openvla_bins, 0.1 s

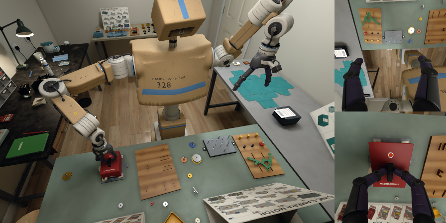R -313 263 855, 1 70 72, 98 -15 13, 16, tips 0 -17 145, 0 15 146. L 362 -110 681, 1 70 71, -98 15 -13, 126, tips 0 75 146, 0 -74 147. Base. Camera 888, -1 -70 -71

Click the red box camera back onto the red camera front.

128 128 128 128 128 128 44 128 127 128 128 129 128 128 128 128 128 128 128 255 128 128 128 128 128 128 128 128 128
